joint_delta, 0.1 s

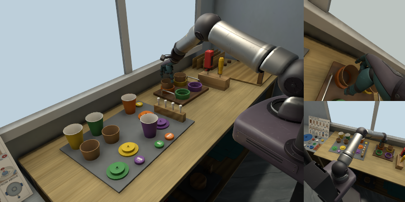R joints -8 72 -33 53 -118 -31 139, 799 -42 106, 0 -1 -100, 100 3 0, 61, tips 15 -5 124, 15 98 125, 6 43 72, -10 40 62, -22 41 55. Torso joints 731. Base. Camera -215 655 645, 76 -43 -49, -52 -85 -5

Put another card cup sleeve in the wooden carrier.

R457423512578478498481501t500500500i500500500m500501502r500500502l501497503 B500500500
